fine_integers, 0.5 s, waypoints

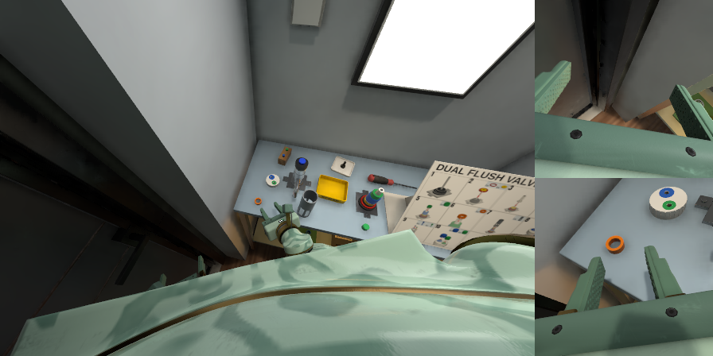R 341 -77 62, 84 20 -51, 24 -97 0, 45. L 211 242 24, 76 20 -61, 25 -97 -1, 110. Base. Camera 92 -15 670, 53 -11 -84, -21 -98 0
34095,-7680,6197,-26139,-3162,-14887,4509,21060,24157,2366,-26995,-3447,-13197,11000,0,0,0

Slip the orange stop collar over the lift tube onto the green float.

39214,-5065,3955,-24923,-5252,-14435,4509,21076,24152,2357,-26995,-3446,-13201,11000,10,-6,5
